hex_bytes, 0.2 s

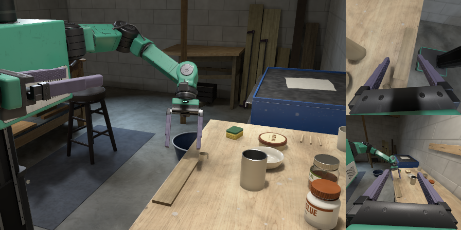R -159 125 520, 58 7 81, 81 0 -58, 80. L 28 414 869, -7 78 -62, -100 -4 6, 80. Camera 504, 0 35 94, 100 0 0

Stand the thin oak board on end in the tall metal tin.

80080080080080080000079E7F595C70E7E6988000
